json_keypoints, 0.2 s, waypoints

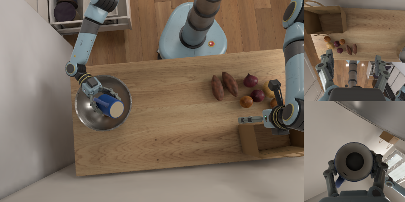R 531 -519 220, 79 60 11, -50 74 -46, 79. L 628 0 418, 0 0 -100, 0 -100 0, 104. Camera 613 -349 1206, -9 1 -100, 9 100 0
{"right": {"points": [435.7, -591.7, 207.7, 555.2, -555.7, 243.2, 506.1, -483.2, 197.8]}, "left": {"points": [627.6, -0.2, 538.1, 627.8, -62.3, 418.1, 627.8, 61.7, 418.1]}}

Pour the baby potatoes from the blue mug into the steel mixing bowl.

{"right": {"points": [437.6, -592.9, 210.9, 552.5, -548.9, 246.1, 508.0, -486.4, 201.6]}, "left": {"points": [627.4, -0.1, 538.2, 627.7, -62.2, 418.3, 627.6, 61.8, 418.2]}}
